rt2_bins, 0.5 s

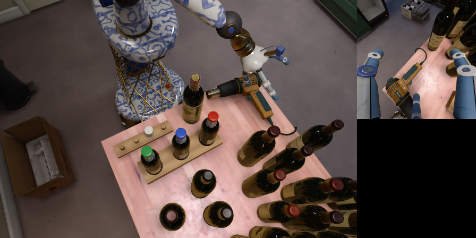R 600 299 226, 53 46 -71, 30 -89 -36, 142, tips 0 -83 147, 71 41 146, -72 41 146. Base. Camera 864 -159 921, -36 16 -92, 43 90 -1

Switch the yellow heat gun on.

0 132 150 75 124 127 123 0 128 128 128 128 128 128 128 128 128 128 128 128
